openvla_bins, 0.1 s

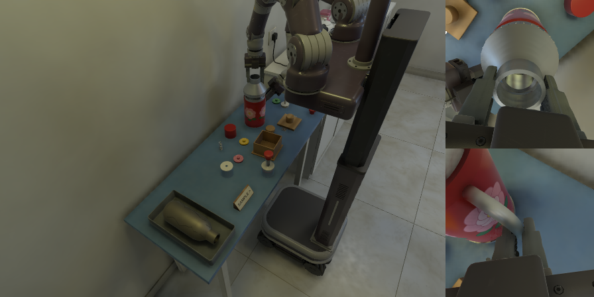R 223 -271 1494, -63 62 46, -16 -69 70, 11. L 155 -335 1315, 8 70 71, -99 1 10, 53. Base. Camera 982, -8 -70 -71

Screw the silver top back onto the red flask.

128 128 128 128 128 128 0 128 129 129 128 128 128 118 128 128 128
